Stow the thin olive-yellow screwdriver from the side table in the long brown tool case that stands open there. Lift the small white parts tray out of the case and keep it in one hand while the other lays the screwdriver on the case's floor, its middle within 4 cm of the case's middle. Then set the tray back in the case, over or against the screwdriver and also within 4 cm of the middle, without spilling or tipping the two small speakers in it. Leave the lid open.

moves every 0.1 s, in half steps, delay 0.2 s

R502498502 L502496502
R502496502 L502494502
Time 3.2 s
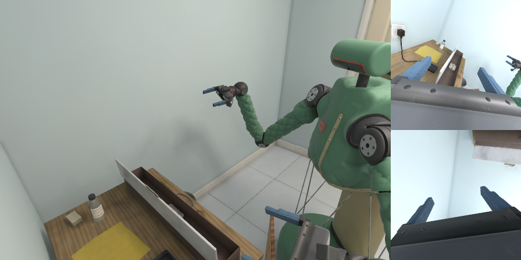C528 R511610549410507457543537417110e612715607 L528613331423513562558473577110e644706315

R502490502e498494498 L502490502e498492500
R504484503e499488496 L504484503e498486500
R504478503e501480496 L504476501e498478500
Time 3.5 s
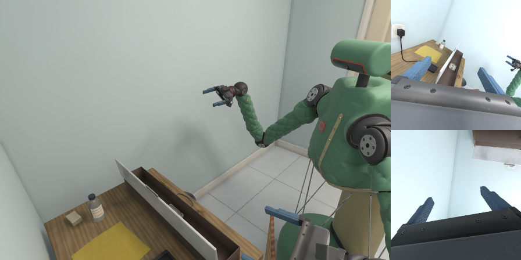C528 R511610549410507457543537417110e611715607 L528613331423513562558473577110e644706315

R504472503e500474498 L504470501e498472500
R502464502e498466498 L502462502e498464500
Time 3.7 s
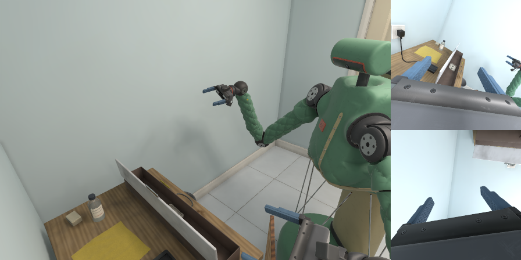C528 R511609549410507457543537417110e611714607 L528612332423513562558473577110e644704315

R502460502e498462498 L502458502e498460500
R502452502e494456497 L502450502e496454497
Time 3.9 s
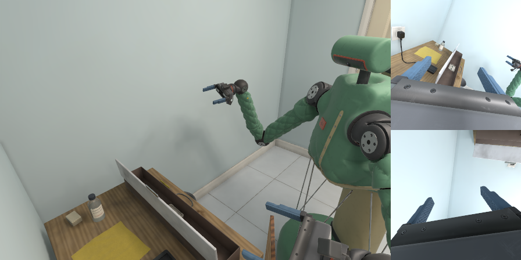C528 R511606549410507457543537417110e612711607 L528609331423513562558473577110e644702315

R504446503e492452499 L502446502e495452495
R504442503e488450500 L502442502e493448495
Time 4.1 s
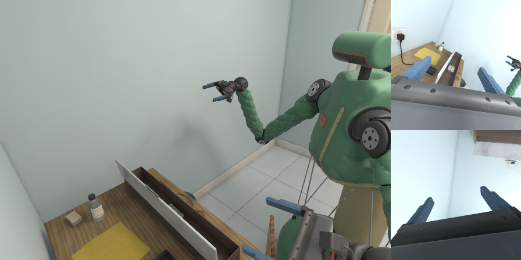C528 R511602549410507457543537417110e611707607 L528605331423513562558473577110e644697315

R502450502e494454499 L504448503e496452497
R502456502e498458498 L504454503e498456500
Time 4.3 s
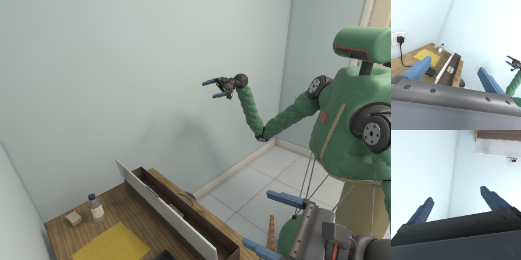C528 R511597549410507457543537417110e611702607 L528600331423513562558473577110e644693314

R502456502e500458498 L504454503e498456500
R504454503e498458498 L502452502e498456500
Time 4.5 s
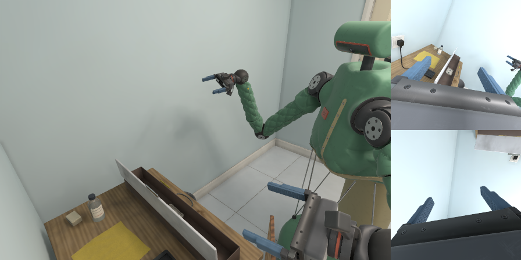C528 R511592549410507457543537417110e610697607 L528595331423513562558473577110e644687314

R504456503e498460498 L502454502e498458500
R502452502e496458497 L502452500e496456499
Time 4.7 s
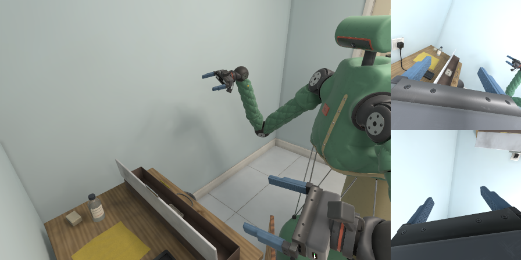C528 R511587549410507457543537417110e610692608 L528590331423513562558473577110e644683314

R502456502e499458496 L504456501e498458502
R502454502e498458498 L504454503e498456500
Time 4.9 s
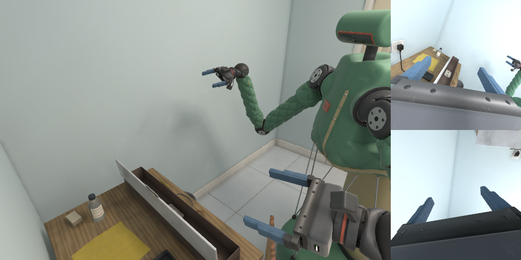C528 R511582549410507457543537417110e610688608 L528585331423513562558473577110e644678314

R504456503e500458498 L504454503e498456500
R504454503e498458498 L502452502e496454497
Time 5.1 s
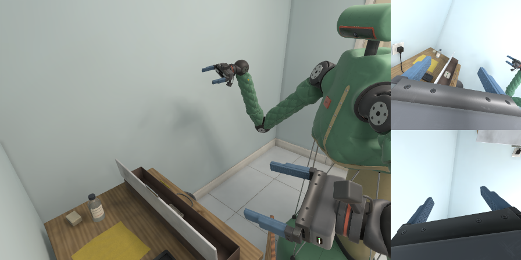C528 R511578549410507457543537417110e610683607 L528581331423513562558473577110e644674314

R504456503e499458496 L502454502e496456499
R502456502e499458496 L502454502e498456500
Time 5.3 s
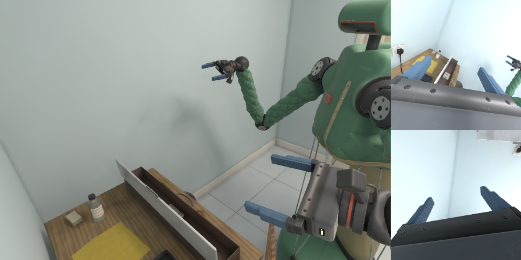C528 R511573549410507457543537417110e610679608 L528576331423513562558473577110e644669314

R502454502e496456497 L504452503e498454500
R504452503e496456497 L504450503e496454497
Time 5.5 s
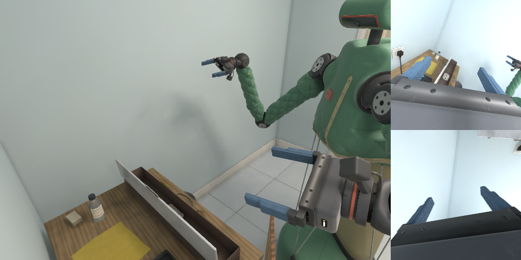C528 R511569549410507457543537417110e610674608 L528572331423513562558473577110e644665314

R504456503e498458498 L504454503e496456499
R504456503e499460496 L502456502e498458500
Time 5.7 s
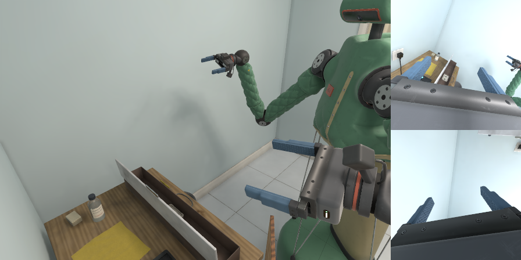C528 R511564549410507457543537417110e610670608 L528567331423513562558473577110e644660314

R502456502e499460496 L502456502e498458500
R502454502e496456497 L504452503e496454499
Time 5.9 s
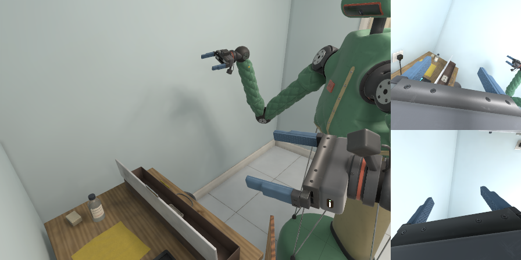C528 R511560549410507457543537417110e610665608 L528563331423513562558473577110e644656314

R502454502e498456498 L504452503e496454499
R504454503e496456497 L504452503e496454499
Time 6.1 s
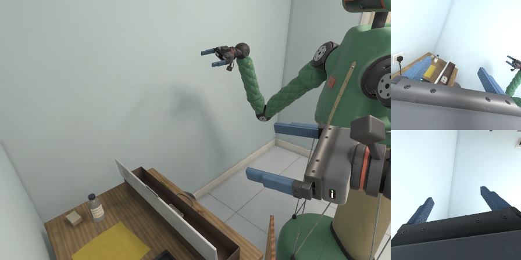C528 R511555549410507457543537417110e610661607 L527558331423513562558473577110e644651314

R504456503e499458496 L504454503e496456499
R504452503e496456497 L504450503e496452497
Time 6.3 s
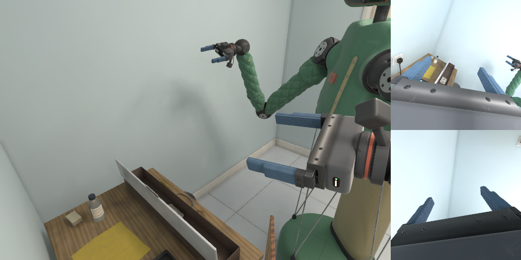C528 R510551549410507457543537417110e610656608 L528554331423513562558473577110e644647314

R504452503e496456497 L502452502e496454497
R504456503e498460498 L502454502e496456499
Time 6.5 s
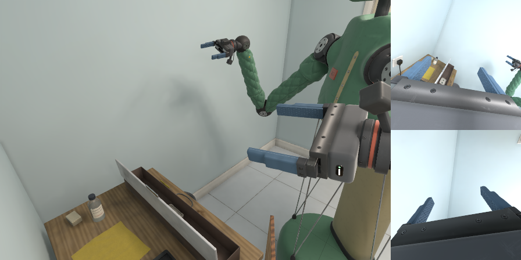C528 R511546549410507457543537417110e610652608 L528549331423513562558473577110e644642314

R502458502e499460496 L504456503e496458499
R502456502e497460495 L504456503e498458500
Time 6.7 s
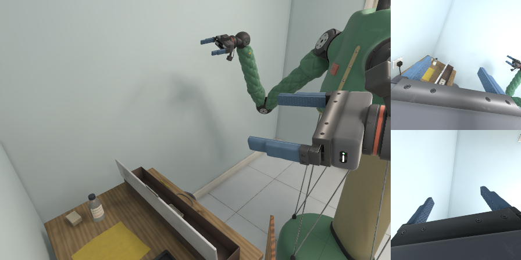C528 R511541549410507457543537417110e610647608 L528544331423513562558473577110e644637314

R504452503e494456497 L504452503e496454497
R504454503e498458498 L504452503e496454499
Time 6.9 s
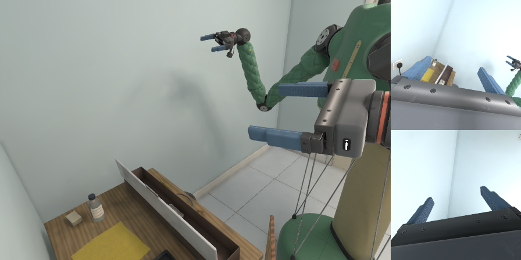C528 R511537549410507457543537417110e610642608 L528540331423513562558473577110e644633314

R504456503e499458496 L504452503e496454499
R504454503e496458497 L502452502e496454499
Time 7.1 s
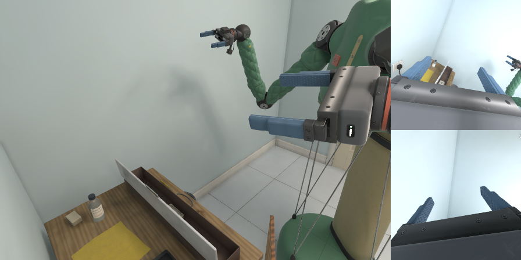C528 R511532548410507457543537417110e610638608 L528535331423513562558473577110e644628314

R504454503e496458497 L502454502e496456499
R504452503e496456497 L504452503e496454499
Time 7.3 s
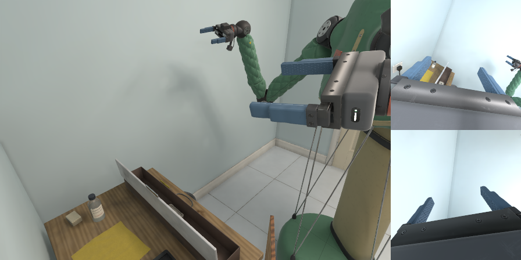C528 R511528548410507457543537417110e610633608 L528531331423513562558473577110e644624314

R504456503e499458496 L504456503e498456500
R504456503e499458496 L504454503e498454500
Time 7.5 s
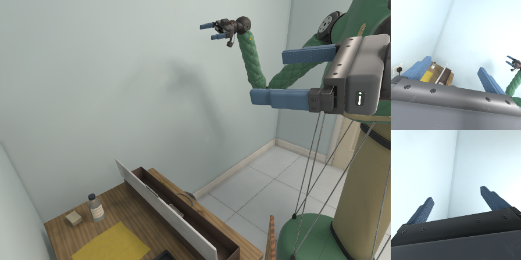C528 R511523548410507457543537417110e610629608 L527526331423513562558473577110e644619314

R504460503e503462494 L504458503e498458502
R503466505e505466493 L504462503e499462504
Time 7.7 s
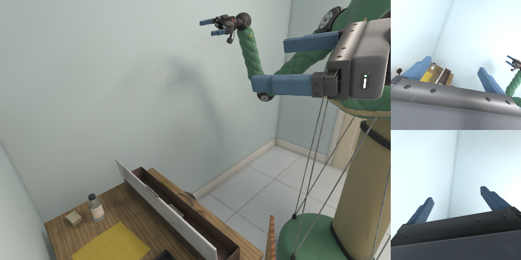C528 R511518548410507457543537417110e611622608 L527521331423513562558473577110e644613314

R501474504e503474494 L504472503e497472504
R502478502e499480496 L504478503e496478499
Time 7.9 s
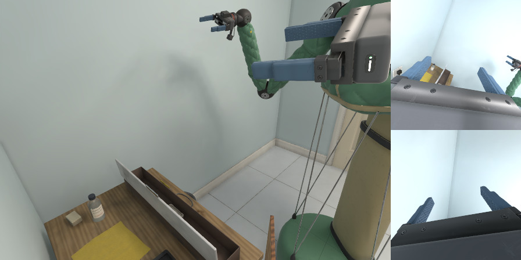C528 R511515548410507457543537417110e611620607 L528518331423513562558473577110e644610314

R502486502e494488497 L502486502
R504492503 L502490502
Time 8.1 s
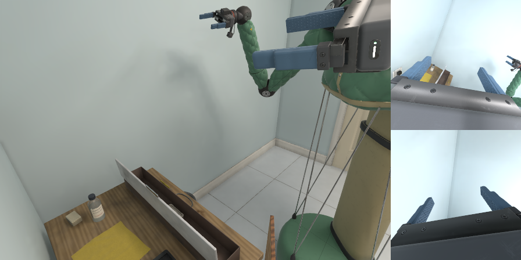C528 R511512549410507457543537417110e612617607 L528515331423513562558473577110e645607315

R504496503
hold
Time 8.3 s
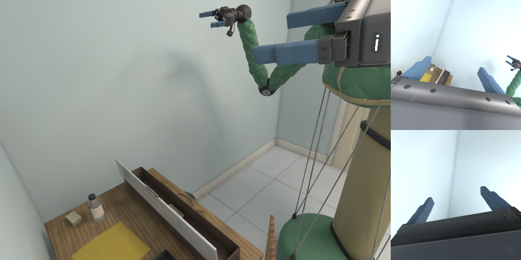C528 R511511549410507457543537417110e612615607 L528514331423513562558473577110e645606315

hold
R504498503500500500460 L503496505
R499510496502498500460 L498508512498498498500
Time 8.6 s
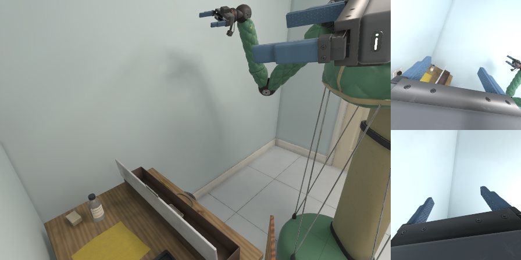C528 R511511548410507457543537417110e612615607 L527514331423513562558473577110e645606315

R490526486506496499460 L490524521499494494500
R480546472513494496460 L480544533498490489500
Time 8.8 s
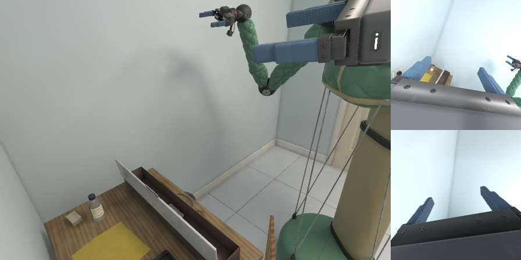C528 R511511548410507457543537417104e612615607 L527514332423513562557473577110e645606315

R474564463517490495461 L473560542498486486500
R467580454521488493500 L465576551497482483500
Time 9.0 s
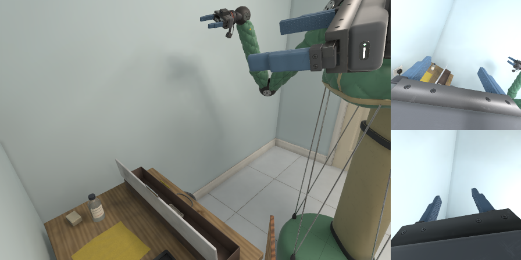C528 R509514546411509455544539419070e613616607 L526517334421515560555472579110e646607315

R464590449524488492500 L462586559495480481500
R464590449524488492500 L462588559495480479500e509510508
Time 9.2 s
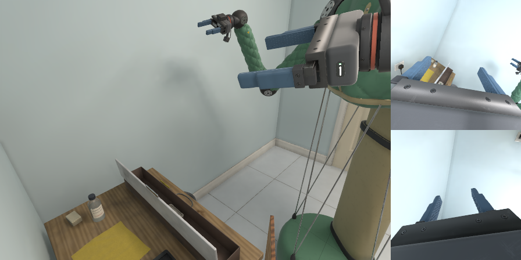C528 R505522541413514453548543424059e614616608 L522525338419521555548469582110e648608316

R464592447524486492500 L462590559497480479500
R462594447526486492500e487498494 L462590561497480479500
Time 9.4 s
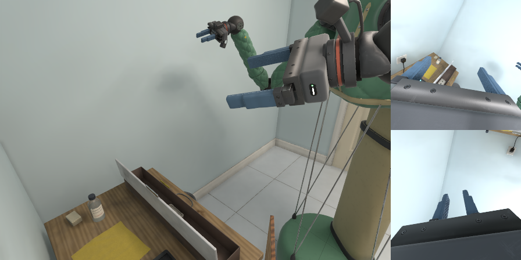C528 R501532536415521451553548430032e615616608 L518534344417527549540468586110e651609317

R462594449525486494500e482498489 L462588561495480479500
R462594447524486492500 L464588559495480479500
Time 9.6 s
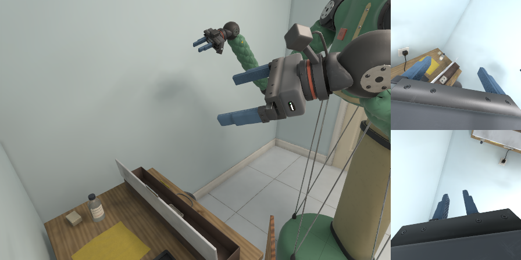C528 R497542530419528449558553437032e615616608 L513544350416534543531466589110e652610318

R464592447524486492500 L464586559495480479500
R464592447526486492500 L464588559495480479500
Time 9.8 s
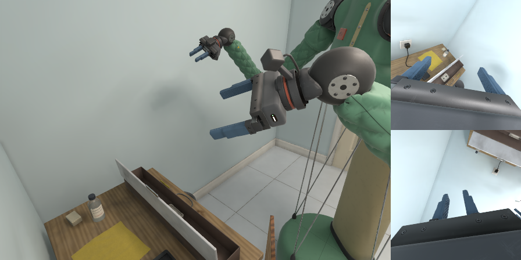C528 R493552524422534448562557445032e614616608 L509554357416541536522465591110e651611319

R464594449526486492500 L464590561495480479500e451528540
R464592449524488492500 L464590559497480479500
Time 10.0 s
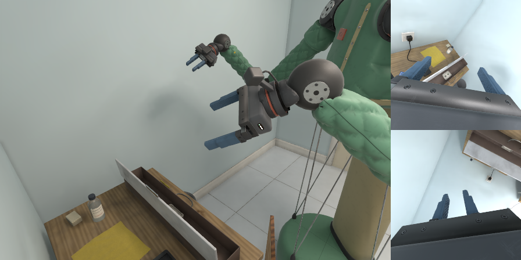C528 R488563518426541447566559454032e611616607 L504564362417548529512465593110e649612321

R463590451523488494500e461498469 L464586559497480479500
R464592449523486494500e457498465 L466588559495480479500
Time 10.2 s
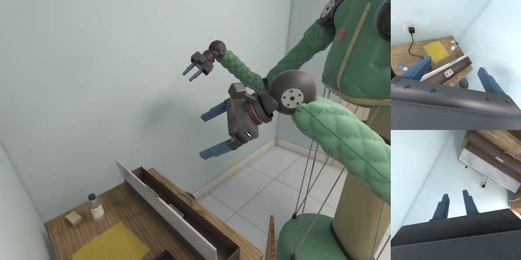C528 R483575511430550448570561465032e607614604 L499576370420556521501466594110e642617327

R464590449524486492500e455496464 L466588557495480481500
R464590449526488492500e452492462 L466588557495480479500
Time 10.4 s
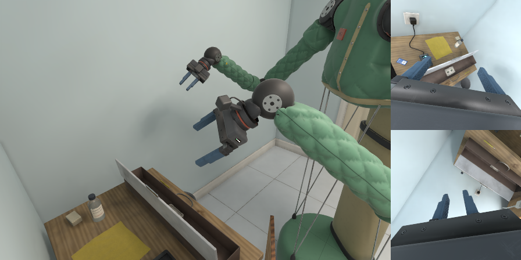C528 R480583507433555449573562471032e605614603 L496583374422561516493467594110e640619330

R463590451526488492500e452492460 L466588557497480479500
R464592449526486492500e449494453 L466590559497478479500
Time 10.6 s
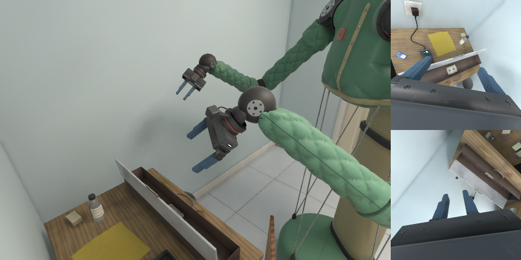C528 R474595500438562452576562483032e599614598 L491596382427568508482470594110e632623339

R463590451524486492500 L466590557495480479500
R465590452524488492500 L466586557495480479500e435494528
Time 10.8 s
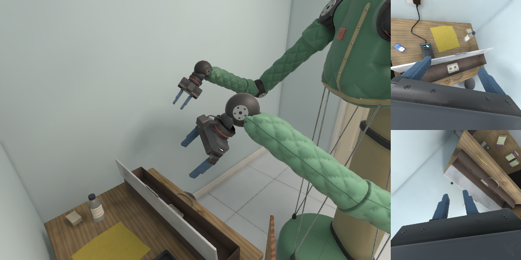C528 R471603496441567455578562490032e596614595 L488603386431572503475471592110e629625342

R463590451525488494500 L466590557495480479500e427472500
R464590449525486494500 L465590553497480479500e421462489
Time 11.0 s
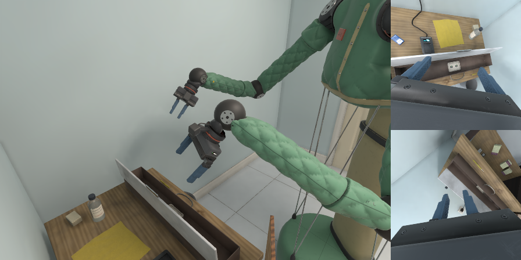C528 R467613491446572458580560499032e591613591 L484613392437577497466475591110e624628349

R462592449524486492500 L467594551498480477500e415464498
R461588451524488492500 L467590549497480479500e415468514
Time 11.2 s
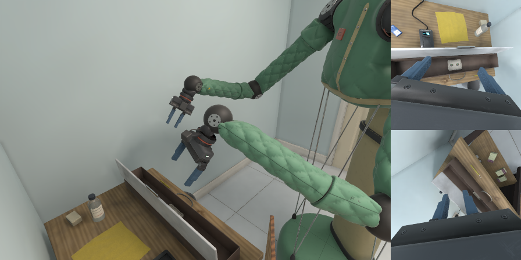C528 R463623486449577462581558508032e587612586 L480623398443582491457480588110e618625349

R465588452523488494500 L467588549497480479500e418474531
R467582456523488494500 L469586550497480479500e414468530
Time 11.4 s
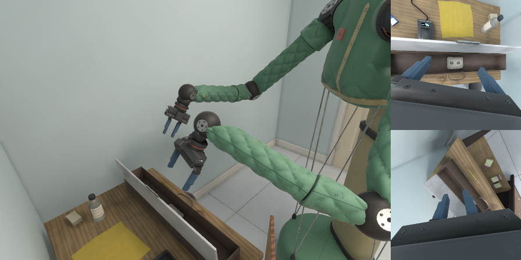C528 R458633480454582467583554517032e581611580 L476633403451586486449484585110e610622348

R468578460523488494500 L472582544497482481500e409458521
R471566465519490495500 L477572531497484483500e416454515
